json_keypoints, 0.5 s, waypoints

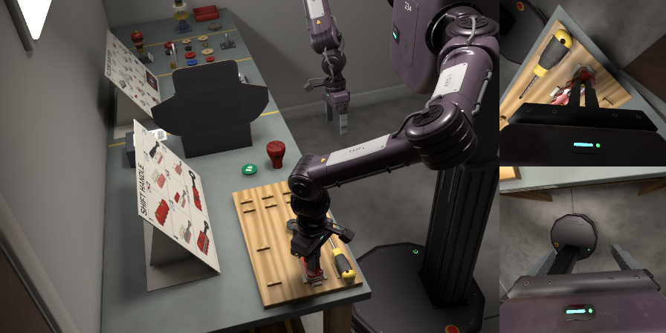R 253 -207 934, 0 17 -98, 17 -97 -17, 110. L 433 350 916, 0 0 -100, 69 72 0, 8. Base. Camera 553 1126 1851, 0 -79 -62, -99 8 -10
{"right": {"points": [253.4, -228.1, 1051.9, 242.1, -144.2, 944.9, 264.3, -270.3, 922.5]}, "left": {"points": [432.8, 350.4, 1036.4, 442.6, 360.4, 916.4, 423.3, 340.4, 916.4]}, "base": [0.0, 0.0, 0.000]}

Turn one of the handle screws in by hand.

{"right": {"points": [253.7, -228.5, 1051.6, 242.3, -144.3, 944.8, 264.6, -270.4, 922.2]}, "left": {"points": [432.9, 349.0, 1036.4, 451.6, 345.4, 916.4, 414.5, 352.4, 916.4]}}
